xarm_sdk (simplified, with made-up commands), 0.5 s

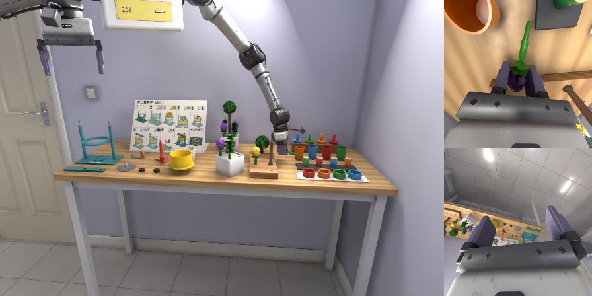R 534 -238 477, 0 0 -100, 0 -100 0, 94. L 218 589 55, 12 10 -99, 72 -70 1, 32. Base. Camera 1245 -191 503, -87 38 -32, 40 92 -1
right.set_servo_cartesian([534.2, -238.1, 476.9, -179.9, 0.0, 0.0])
right.set_gripper_position(850)
left.set_servo_cartesian([218.2, 589.0, 55.3, 179.3, -9.1, 45.8])
left.set_gripper_position(286)
base.move(0.0, 0.0, 0.0)

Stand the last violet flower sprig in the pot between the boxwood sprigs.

right.set_servo_cartesian([534.4, -238.6, 477.2, -180.0, 0.0, 0.0])
left.set_servo_cartesian([225.4, 511.1, 139.6, 169.1, 16.9, 60.6])
left.set_gripper_position(259)
base.move(0.0, -0.2, 0.0)
